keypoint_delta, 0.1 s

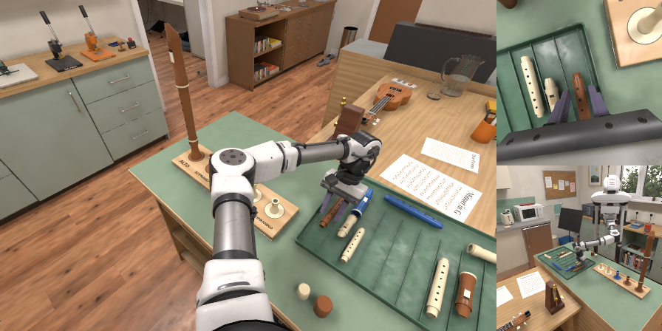R 246 605 432, -23 94 -26, -74 0 67, 35. Base. Camera 647, 0 69 73, 100 0 0

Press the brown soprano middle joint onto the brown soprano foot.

R500513500500500500500500500 B500500500
